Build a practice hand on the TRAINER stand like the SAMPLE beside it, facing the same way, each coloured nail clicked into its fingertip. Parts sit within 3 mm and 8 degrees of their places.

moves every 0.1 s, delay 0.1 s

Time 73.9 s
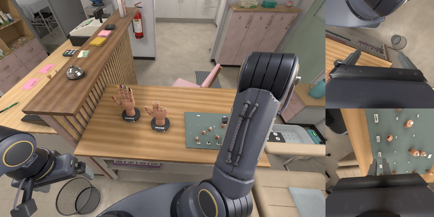C550 R591669339500600499506501600016e554546312 L430616276500600500404500472110e411548200

hold
hold
hold
hold
R499499499
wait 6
R500505500
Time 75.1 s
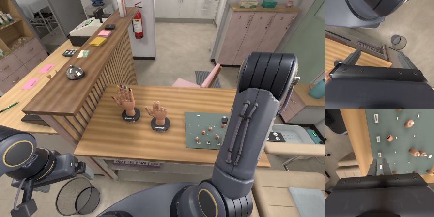C549 R591669339500600499506501600016e554547313 L430616276500600500404500472110e411548200

R500511499501500501500
R500517499
R500520499
R500517500
R500511500
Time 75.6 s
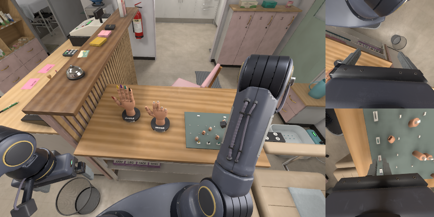C550 R590677339499600500506500600016e557550317 L430616276500600500404500472110e411548200

R500505499
hold
hold
R500499500500500500484
hold
hold
